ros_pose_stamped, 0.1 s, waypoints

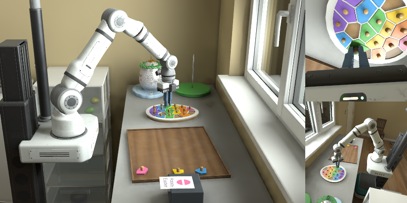R 518 288 85, 0 0 -100, 77 64 -1, 11. Camera 407 -1610 809, 2 94 -35, 100 -2 0
pose: {position: {x: 0.5182, y: 0.2882, z: 0.0849}, orientation: {x: -0.427, y: -0.904, z: 0.003, w: 0.001}}
gripper: {position: 0.0107}

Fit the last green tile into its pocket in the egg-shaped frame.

pose: {position: {x: 0.5191, y: 0.3258, z: 0.0860}, orientation: {x: -0.454, y: -0.891, z: -0.001, w: 0.002}}
gripper: {position: 0.0000}
